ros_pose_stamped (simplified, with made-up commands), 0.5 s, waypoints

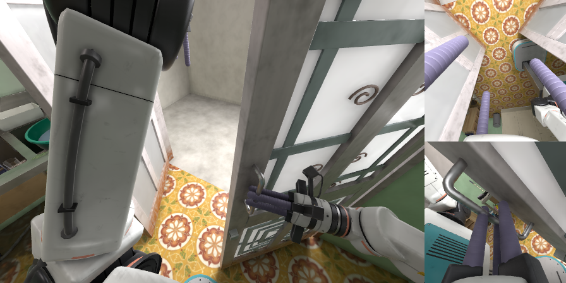R 346 52 1061, -17 98 -4, 99 17 0, 21. L 557 442 1279, 0 0 -100, 0 -100 0, 116. Camera 129 41 1407, 66 37 -66, 49 -87 0
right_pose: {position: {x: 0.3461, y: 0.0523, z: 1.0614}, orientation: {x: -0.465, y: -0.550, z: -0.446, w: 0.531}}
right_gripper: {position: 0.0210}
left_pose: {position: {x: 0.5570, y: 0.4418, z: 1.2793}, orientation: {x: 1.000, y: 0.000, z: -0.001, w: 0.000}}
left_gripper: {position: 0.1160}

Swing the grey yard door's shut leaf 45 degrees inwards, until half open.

right_pose: {position: {x: 0.3451, y: 0.0534, z: 1.0605}, orientation: {x: -0.463, y: -0.553, z: -0.446, w: 0.530}}
right_gripper: {position: 0.0470}
left_pose: {position: {x: 0.5565, y: 0.4419, z: 1.2795}, orientation: {x: 1.000, y: 0.000, z: 0.000, w: 0.000}}
